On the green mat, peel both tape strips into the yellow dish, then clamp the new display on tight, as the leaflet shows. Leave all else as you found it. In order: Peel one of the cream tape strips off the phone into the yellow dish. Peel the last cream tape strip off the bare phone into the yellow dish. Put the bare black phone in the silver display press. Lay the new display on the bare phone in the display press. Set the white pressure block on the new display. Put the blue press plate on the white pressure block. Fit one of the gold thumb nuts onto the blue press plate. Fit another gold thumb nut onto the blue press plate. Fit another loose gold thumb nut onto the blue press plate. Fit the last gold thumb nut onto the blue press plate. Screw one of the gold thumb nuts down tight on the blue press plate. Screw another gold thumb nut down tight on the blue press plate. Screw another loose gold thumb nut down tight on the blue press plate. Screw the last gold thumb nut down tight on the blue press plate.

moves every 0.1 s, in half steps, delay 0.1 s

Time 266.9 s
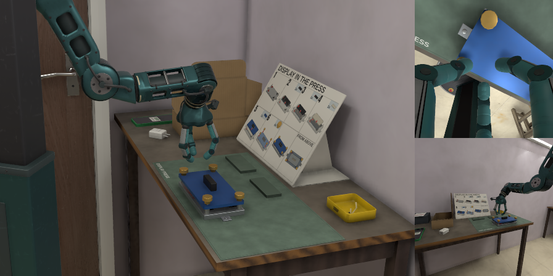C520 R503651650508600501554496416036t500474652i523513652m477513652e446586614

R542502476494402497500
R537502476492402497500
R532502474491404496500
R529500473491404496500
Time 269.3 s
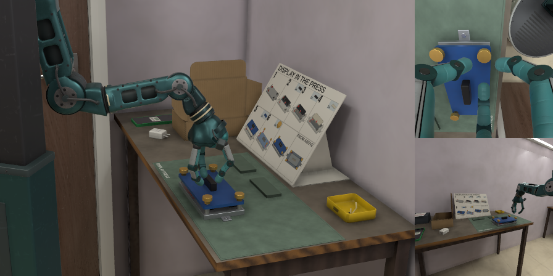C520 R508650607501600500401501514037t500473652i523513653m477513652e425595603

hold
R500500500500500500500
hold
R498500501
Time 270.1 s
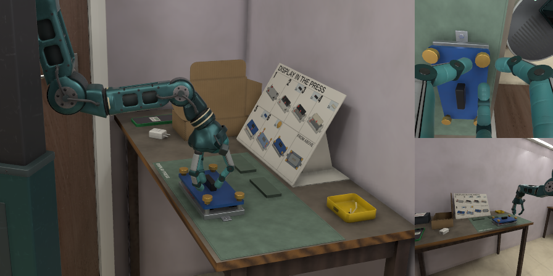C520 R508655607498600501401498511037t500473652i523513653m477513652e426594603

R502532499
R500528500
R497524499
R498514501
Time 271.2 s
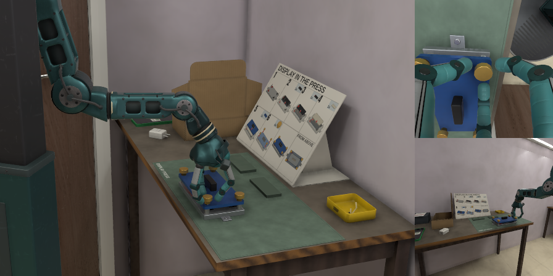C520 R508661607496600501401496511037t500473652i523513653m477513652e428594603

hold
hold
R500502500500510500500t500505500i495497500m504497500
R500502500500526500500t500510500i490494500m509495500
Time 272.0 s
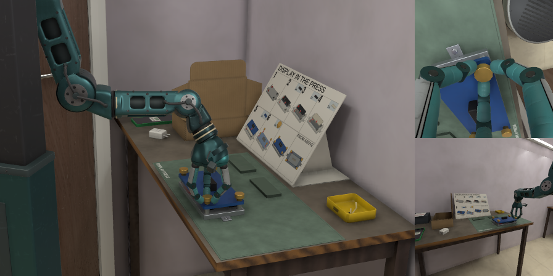C520 R508662607497600503422496562022t500479653i515509652m483510652e432593605

R503500501498622501500t500516492i482490489m519489489
R501498502498626501500
R500498500500626500500
R502498499500624500500
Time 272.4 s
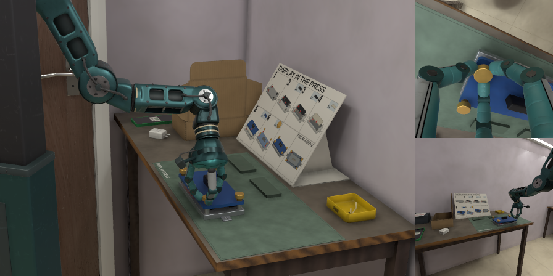C520 R508662607501600504499496600019t500481652i515508652m484509652e445588609

R502498499501624502500
R502498499501624502500
R502498499501624502500
R499498498501626502500
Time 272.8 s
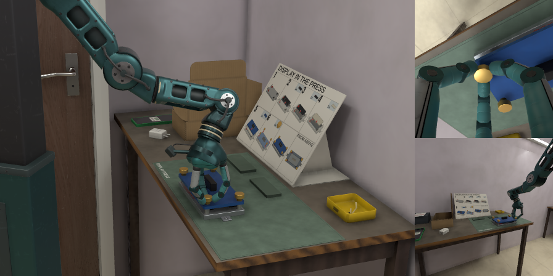C520 R508662608503600502577496564019t500481652i515509652m484509652e460579609

R499498498503626501500
R499498498502626499500
R499498498502626499500
R499498498502626499500
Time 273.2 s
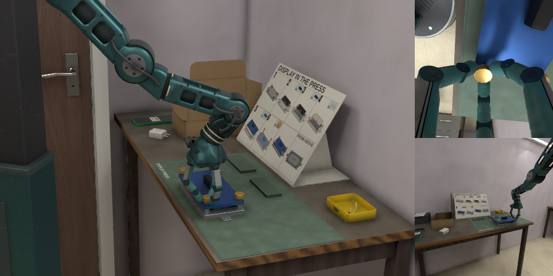C520 R509662608504600498598496479019t500481652i515509652m484509652e464576603

R499498498503626501500
R499498498502626499500
R499498498504626498500
R497498499503626496500
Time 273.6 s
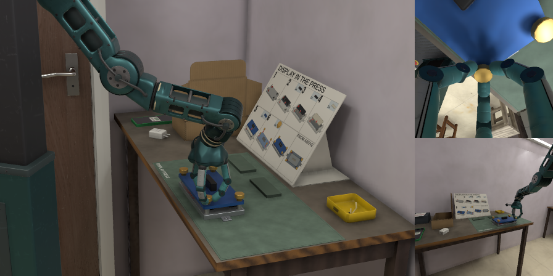C520 R509662607500600496545496411019t500481652i515509652m484509652e454583598

R497498499501626497500
R497498499501626497500i483489490m517489490
R498498501501626497500i484489490m516489490
R498498501501626497500i484489490m516489490
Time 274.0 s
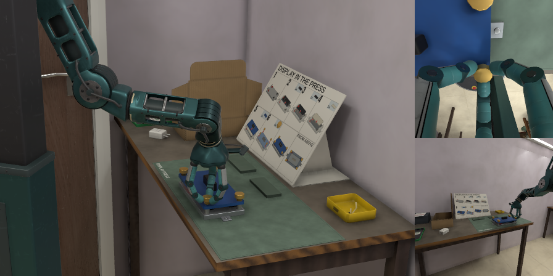C520 R508663607497600496458495409019t500481652i515509652m484509652e438591599

R498498501500620496500i484489490m516489490
R498498501500610496500i484489490m516489490
R498498501500596496500i484489490m516489490
R501498502500562496500i484489490m516489490
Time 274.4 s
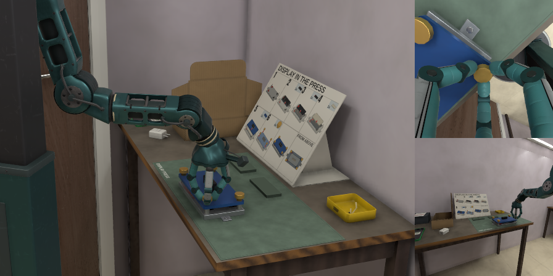C520 R508663607495600499409495459019t500481652i515509652m484509652e430593601

Ri484489490m516489490
Ri484489490m516489490
R501498502499500498500i484489490m516489490
Rt500510495i489492494m511491493
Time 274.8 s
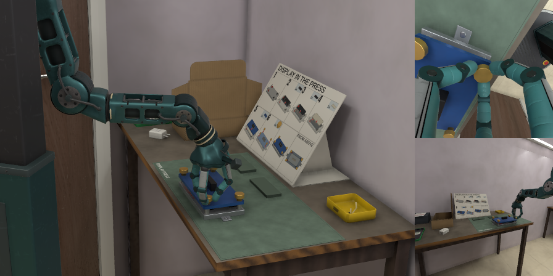C520 R508663607497600500403497476019t500481652i515509652m484509652e428594602

Ri490492494m510492494
Rt500508496i492494495m508493495
R501498502500492500500t500503498i497497498m503497498
R501498502500478500500t500499500i499500500m501500500
R500498500500448500500t500499500i501500500m499500500
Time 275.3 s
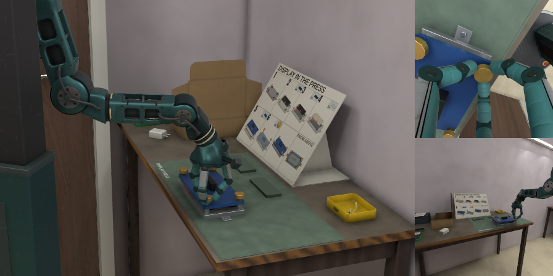C520 R508663607497600499404496473021t500480651i516509652m484509652e428594601

R500498500500420500500t500498500i501500500m498501500
R500500500500402500500t500498500i501501499m498501500
R500500500501392502500t500497500i502501499m497502500
R502500499501386502500t500498500
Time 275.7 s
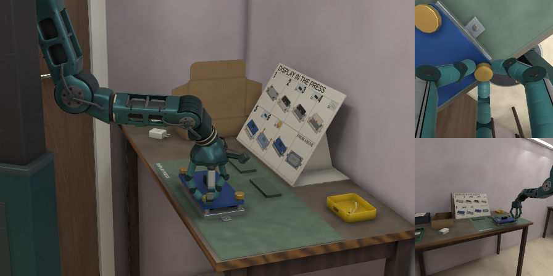C520 R508662607498600497435496424026t500478652i518510652m482510652e435592599

R502500499502386499500t500499500
R502500499502386499500t500501500
R500498500500386500500t500500501i502501500
R500498500498386501500i502501501m499501501
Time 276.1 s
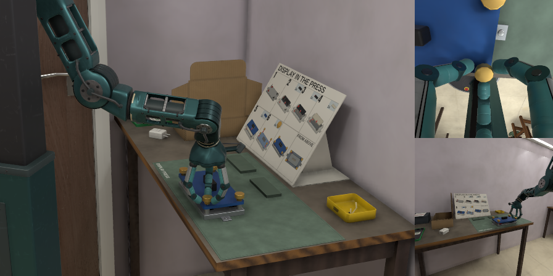C520 R508663607500600497502497400029t500476652i519511651m480512652e444588598

R500500500499388503500t500499500i502501501
R500500500499386503500t500499500
R500498500498386501500i501501500
R500498500500388500500t500499500
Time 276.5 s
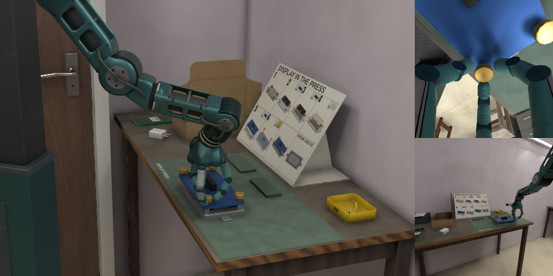C520 R508662607503600498581496441032t500475652i521512652m479512653e461578600

R500498500500388500500
R498500501498386501500
R498500501498386501500
R501500502498386501500
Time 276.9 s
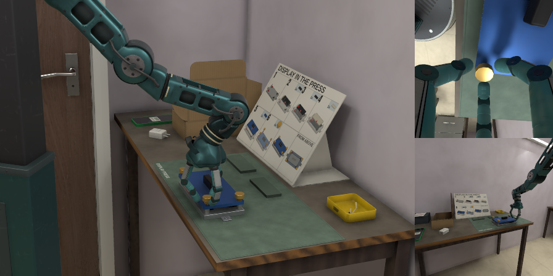C520 R508662607504600501598496519033t500475652i522513652m479512653e464576606

R501500502500388500500
R500500500499388498500
R500500500499386498500
R497500499497414499500
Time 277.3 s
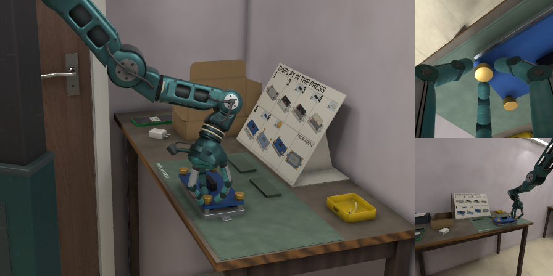C520 R509662607502600503553496584034t500475652i522513652m479512653e454583610

R497500499498460501500
R500500500500490500500
R503500501
Rm501499499
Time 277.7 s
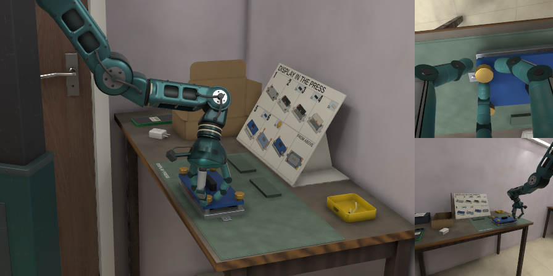C520 R508662607501600503527497596034t500475652i522513652m479512653e451584610

R498500501500508500500t500506500i495497500m506496499
R498500501500518500500t500511500i490494500m510494500
R500500500500546500500t500509500i493496500m506496500
R500502500500582500500t500502498i496498497m505497497
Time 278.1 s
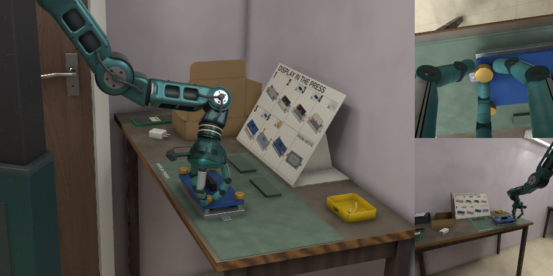C520 R508662607501600503536497593022t500481653i517510653m483510653e453583610

R500502500500606500500t500506495i491495493m511493492
R500502500500612500500t500512492i484491489m518490488
R500500500500614500500t500513493i483490490m518489489
R500498500500614500500i484491491m517490490
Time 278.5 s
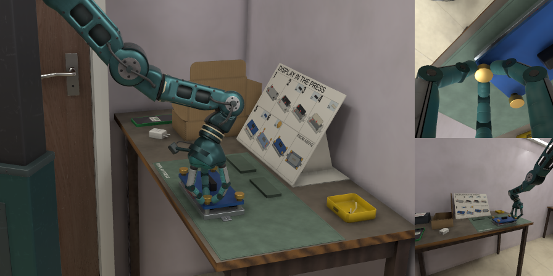C520 R508663607504600501590496544020t500481651i516509651m484509651e463576607

R500498500502614499500
R500498500502614499500
R500498500503614501500
R500498500503612501500
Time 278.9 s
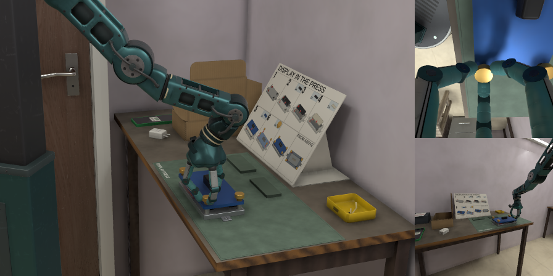C520 R508663607504600498596496473020t500481651i516509651m484509651e463576602

R500498500500612500500
R500498500500614500500
R500498500502614499500
R500498500501614497500
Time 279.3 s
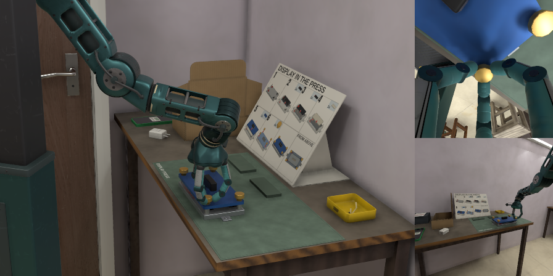C520 R508663607501600496547496412020t500481651i516509651m484509651e454583598

R500498500499612498500
R500498500500612500500
R500498500500612500500
R499498498499614498500
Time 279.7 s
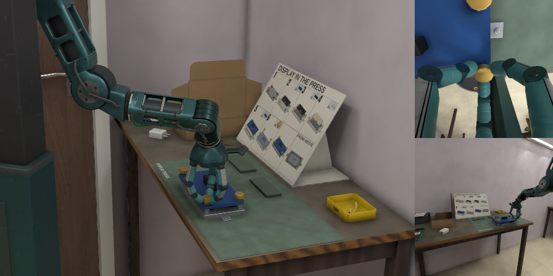C520 R508663607497600497458496409020t500481651i516509651m484509651e437591599

R499498498499610498500
R500498500499604498500
R500498500499584498500
R500496500501548497500
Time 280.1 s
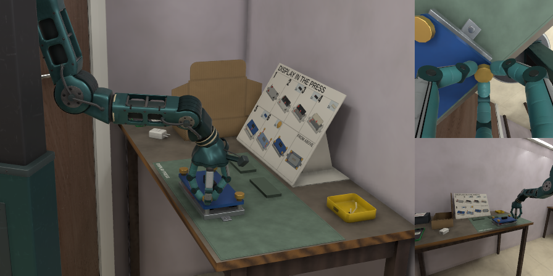C520 R508663607496600499407496464020t500481651i516509651m484509651e429594601

Rt500511495i487492493m515490491
Rt500507497i491494496m511492494
Rm511492494
R500498500500496500500t500505498i494496497m507495496
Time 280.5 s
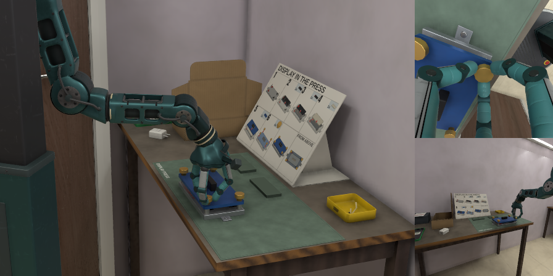C520 R508663607497600500403497477020t500481651i516509651m484509651e428594602

R500498500500486500500t500501499i499499499m501499499
R500498500498466501500t500499500i500500499m499500500
R499500498498436501500t500499500i501500500m499501500
R497500499501412502500t500498500i501501500m499501500
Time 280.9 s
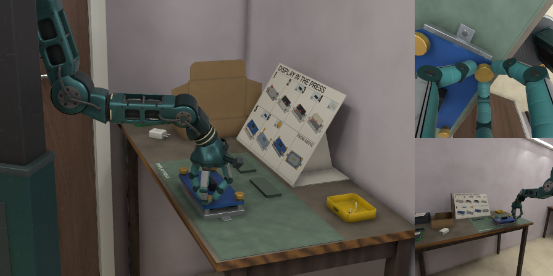C520 R508662607497600498408496460023t500480651i517510651m483510652e429593601

R498500501501394502500
R500500500500382500500i501501500
R500500500502376499500
R500500500501376502500t500499500i501501500m498501500
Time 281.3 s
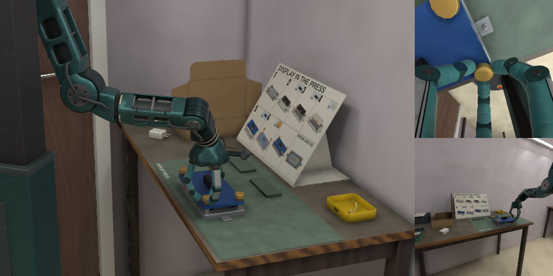C520 R508662607499600496463496407026t500478651i518511651m482510652e440590598

R500500500501376502500
R500500500501376502500t500498501i502501501m497502501
R500500500498376501500t500498501i502501501
R500500500498376501500t500498501i502501501
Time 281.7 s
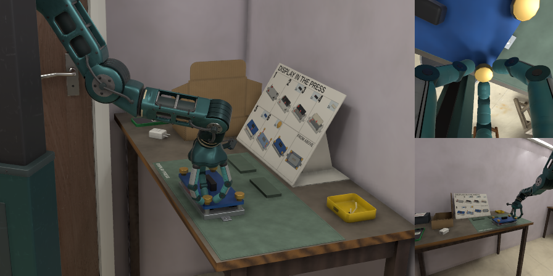C520 R508663607502600497539497408029t500477651i519511651m480512652e451584598

R498500501499374503500
R497498499499376503500
R500498500498376501500t500499500
R500500500497376499500
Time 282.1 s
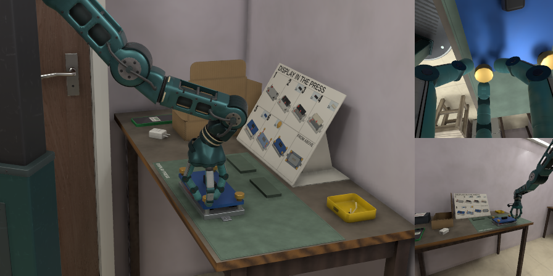C520 R508662607503600499596497474032t500475652i521512652m479512653e464576602

R500500500497374499500
R498500501498376501500
R500500500500376500500
R500500500499376498500
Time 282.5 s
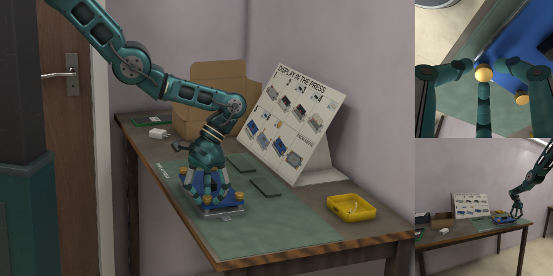C520 R508662607503600502581496559033t500475652i521512652m479512653e461578608

R500500500499374498500
R500500500499374498500
R500500500499376498500
R498500501499376498500
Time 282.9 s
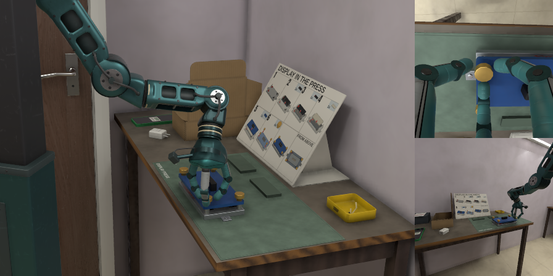C520 R508662607500600504504496600033t500475652i521512652m479512653e447586609

R498500501501376497500
R500502500501376497500
R502500499501384497500
R503500501503396496500
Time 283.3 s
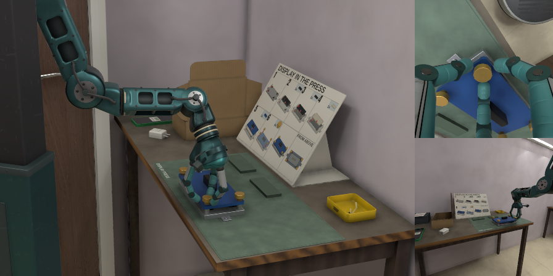C520 R508662607496600502418496557033t500475652i521512652m479512653e431593605

R503500501503414496500
R502500499501450497500
hold
hold
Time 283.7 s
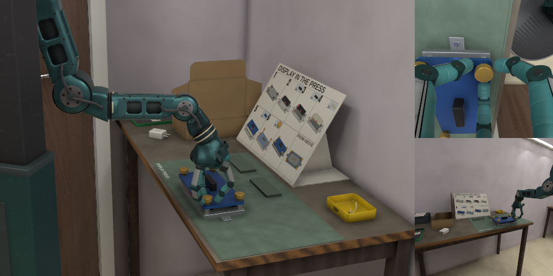C520 R509662607496600500401496511033t500475652i521512652m479512653e428594603

hold
hold
R498500501500510500500t500503500i497498500m504498500
R498500501500526500500t500509500i492495500m509495500
R498500501500556500500t500511500i491495500m509495500
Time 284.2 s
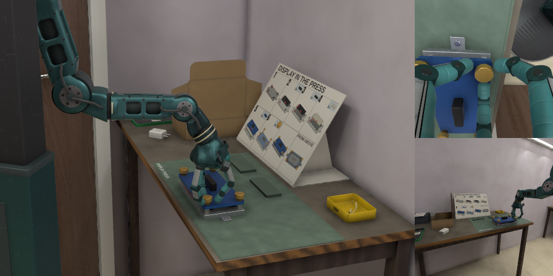C520 R508662607497600501401497514032t500475652i521512652m479512653e428594603

R500500500500582500500t500504499i494497498m506496497
R500502500500602500500t500508495i489494493m512493492
R500502500500614500500t500514492i483490489m519489488
R500500500500622500500t500515492i482490489m520489488
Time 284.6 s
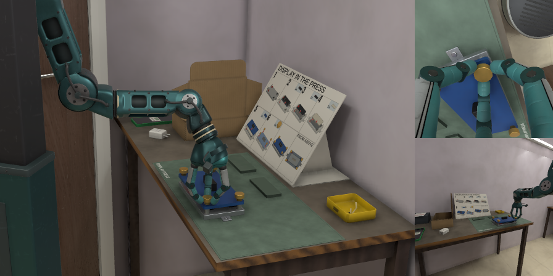C520 R508663607498600503429496570020t500480652i515509652m484509652e434592606

R500498500500624500500
R500498500500624500500
R500498500499626503500
R500498500501624502500
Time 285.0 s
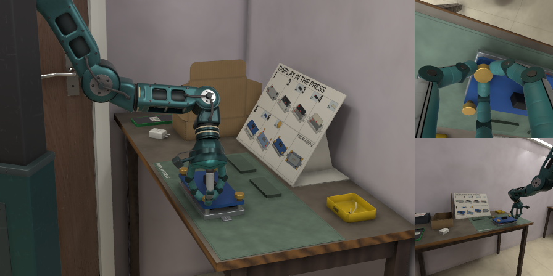C520 R508663607501600504499496600019t500481651i515509652m484509652e445588609

R500498500501624502500
R499498498501624502500
R499498498501624502500
R499498498500624500500
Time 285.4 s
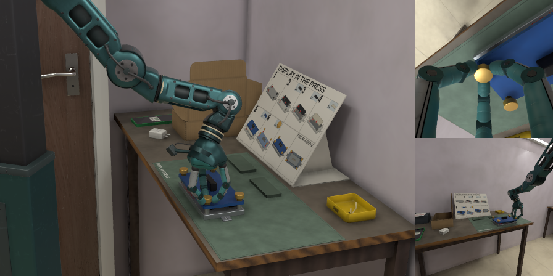C520 R508663607503600502578496563019t500481651i515509652m484509652e460578609

R499498498500624500500
R499498498500624500500
R499498498501624502500
R499498498502624499500
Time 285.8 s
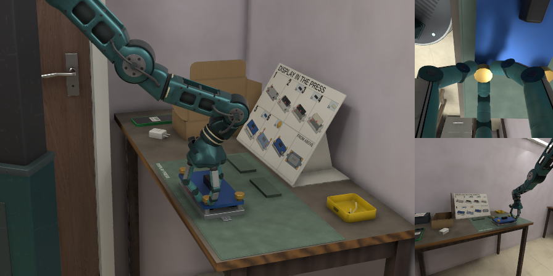C520 R509663607503600498595496468019t500481651i515509652m484509652e463576601

R499498498501626497500
R498498501501624497500
R498498501501624497500
R500498500501624497500
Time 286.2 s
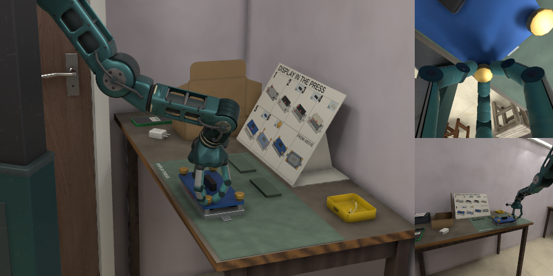C520 R508663607500600496544496410019t500481651i515509652m485509652e453583598

R500498500501626497500
R498498501499626498500
R498498501498626496500
R500498500498618496500
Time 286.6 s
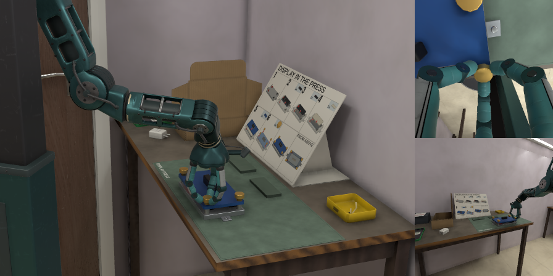C520 R508663607496600497458496410019t500481651i515509652m485509652e438591598

R500498500498608496500
R500498500498596496500
R501498502498562496500
R501498502498524496500
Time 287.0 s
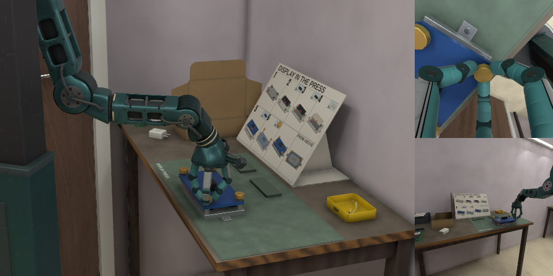C520 R508663607495600500406495466019t500481651i515509652m485509652e429594601

R500498500498504496500
hold
Rt500511495i486491492m515491491
R500498500499490498500t500504498i494497497m506496497
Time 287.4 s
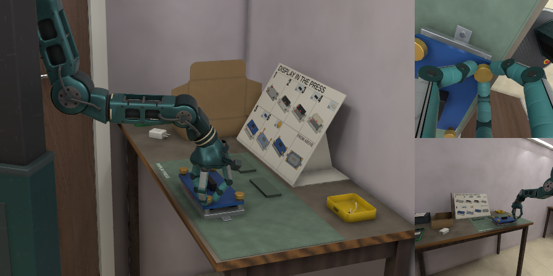C520 R508663607496600500403496477019t500481651i515509652m485509652e428594602

R500498500499476498500t500499500i501500500m499500500
R500498500500448500500t500499500
R500498500498420501500t500499500i501501500m499501500
R500500500500400500500t500498500i502501500m498501500
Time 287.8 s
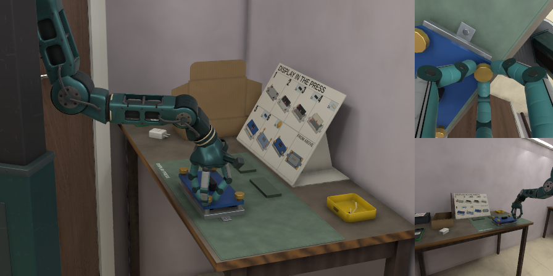C520 R508663607497600499409496459023t500479652i517510652m484509652e429594601

R502500499500386500500t500497500i503501500m497502500
R502498499500378500500
R503498501500376500500t500499500i502501500m497502500
R502500499501376502500i502501500
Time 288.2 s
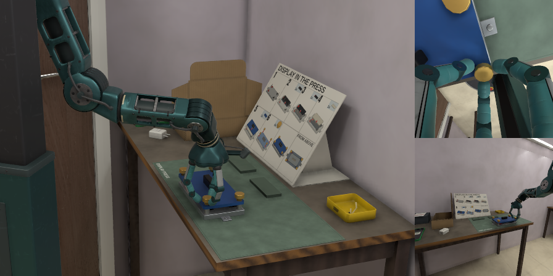C520 R508663607499600496476496403029t500476652i520511652m481511652e442589598

R502500499501376502500t500499500m498501500
R500500500501376502500
R500498500500376500500
R499498498498376501500
